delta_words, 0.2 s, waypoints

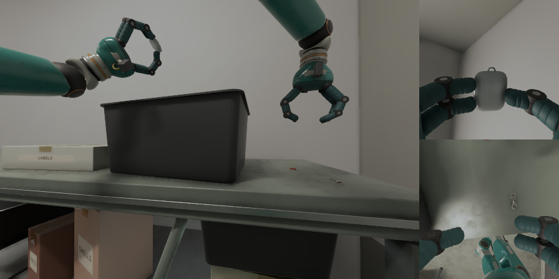R 264 -52 375, -8 100 -2, 95 7 -30, 52, tips 0 -35 132, 12 34 133, -12 34 133. L -151 -273 397, 73 -59 34, 12 60 79, 29, tips 0 25 130, 12 -21 130, -12 -21 130. Camera 100, 0 -1 100, 100 0 0

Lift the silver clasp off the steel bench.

R right 29 down 34 near 20 tipaway 1 ccw 2 tipright 3 close 1t500500499i500500500m500500500 L right 0 close 14t500488493i500507497m500507498
